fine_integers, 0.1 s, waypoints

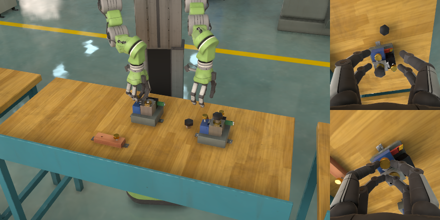R 389 -53 112, 0 0 -100, -70 72 1, 17, tips 18 -16 146, 18 17 146, -18 5 141, -18 -4 141. L 476 232 175, 0 0 -100, -88 48 0, 64, tips 19 40 147, 18 -40 147, -18 -40 147, -18 40 147. Base. Camera 1732 171 991, -82 -7 -57, -7 100 -2
38876,-5253,11209,11836,-29072,-72,1735,1785,-1620,14565,1842,1714,14582,-1842,506,14144,-1842,-425,14142,47593,23170,17525,-15998,27028,-36,6357,1871,3974,14701,1842,-3983,14671,-1843,-3974,14675,-1842,3955,14657,0,0,0

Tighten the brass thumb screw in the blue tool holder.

39375,-6800,11328,-3151,-31206,-45,234,1814,1713,12674,1842,-2811,11473,-1842,-2692,11877,-1842,2749,11873,47572,23155,17534,-15948,27038,-23,6334,1871,3998,14703,1842,-4015,14673,-1842,-4027,14673,-1842,3989,14659,31,19,4
